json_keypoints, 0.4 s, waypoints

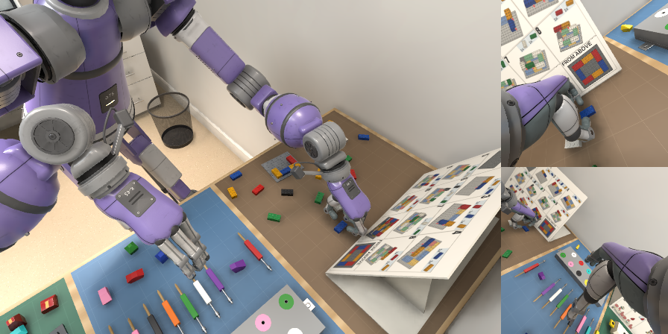R 419 -206 225, 0 0 -100, 100 0 0, 96, tips 15 -12 123, 21 106 124, 4 106 125, -13 107 122. L 629 98 10, 0 0 -100, -95 31 0, 17, tips 17 -24 106, 17 -69 108, 7 -44 75, -10 -40 66. Base. Camera 658 -331 655, -37 55 -75, 85 52 -4
{"right": {"points": [418.7, -206.0, 345.3, 360.7, -205.9, 225.2, 476.7, -205.9, 225.3], "thumb": [14.9, -12.0, 123.1], "index": [21.1, 105.6, 124.2], "middle": [3.9, 106.3, 125.3], "ring": [-12.6, 106.7, 121.6]}, "left": {"points": [629.4, 97.3, 130.3, 611.5, 103.3, 10.3, 646.9, 92.0, 10.2], "thumb": [17.1, -24.4, 106.2], "index": [16.9, -69.1, 107.8], "middle": [6.6, -43.8, 74.7], "ring": [-9.9, -40.2, 66.1]}, "base": [0.0, 0.0, 0.000]}

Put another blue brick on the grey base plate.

{"right": {"points": [418.6, -205.9, 345.1, 360.6, -205.9, 225.1, 476.6, -205.8, 225.2]}, "left": {"points": [629.5, 97.2, 118.4, 614.5, 102.2, -1.5, 643.9, 93.0, -1.6], "thumb": [17.1, -28.4, 106.2], "index": [17.0, -63.1, 107.9], "ring": [-9.9, -40.1, 66.2]}, "base": [0.1, 0.0, 0.000]}
